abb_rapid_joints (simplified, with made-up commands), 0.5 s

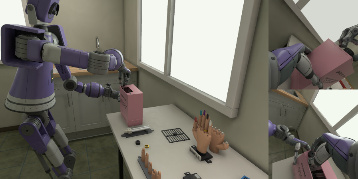R joints 89 18 -90 94 61 -54 30, 466 100 237, 0 -1 -100, 62 79 -1, 31, tips 15 24 125, 24 70 125, 6 70 125, -10 41 62. L joints 20 9 5 65 106 -53 -20, 493 111 113, 15 -98 -8, -99 -15 0, 96, tips 14 14 122, 21 -106 124, 4 -99 126, -13 -100 123. Torso joints 525. Base. Camera 336 -1073 607, 16 93 -33, 99 -17 0
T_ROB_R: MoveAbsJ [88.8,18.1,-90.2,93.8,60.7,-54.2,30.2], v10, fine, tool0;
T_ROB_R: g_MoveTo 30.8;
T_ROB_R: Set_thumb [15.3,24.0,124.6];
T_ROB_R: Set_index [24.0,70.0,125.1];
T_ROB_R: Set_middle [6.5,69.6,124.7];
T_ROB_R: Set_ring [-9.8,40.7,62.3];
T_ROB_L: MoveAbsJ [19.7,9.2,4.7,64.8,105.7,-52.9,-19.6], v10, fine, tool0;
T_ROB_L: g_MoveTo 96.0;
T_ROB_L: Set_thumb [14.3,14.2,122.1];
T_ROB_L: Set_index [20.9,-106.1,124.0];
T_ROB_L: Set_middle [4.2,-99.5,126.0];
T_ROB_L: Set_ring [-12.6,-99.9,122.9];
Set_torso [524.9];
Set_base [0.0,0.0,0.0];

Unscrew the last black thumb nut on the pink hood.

T_ROB_R: MoveAbsJ [84.8,5.4,-87.8,93.2,37.1,-92.3,90.7], v150, fine, tool0;
T_ROB_R: g_MoveTo 30.4;
T_ROB_R: Set_thumb [15.1,24.0,124.6];
T_ROB_R: Set_index [23.5,69.0,125.2];
T_ROB_R: Set_middle [6.5,69.4,125.7];
T_ROB_R: Set_ring [-9.8,40.3,65.0];
T_ROB_L: MoveAbsJ [19.7,9.2,4.6,64.9,105.6,-52.7,-19.3], v10, fine, tool0;
T_ROB_L: g_MoveTo 86.6;
T_ROB_L: Set_thumb [14.4,-11.7,127.1];
T_ROB_L: Set_index [20.6,-96.0,127.1];
T_ROB_L: Set_middle [4.6,-87.5,126.0];
T_ROB_L: Set_ring [-12.6,-94.9,122.9];
Set_base [-0.1,0.1,0.0];
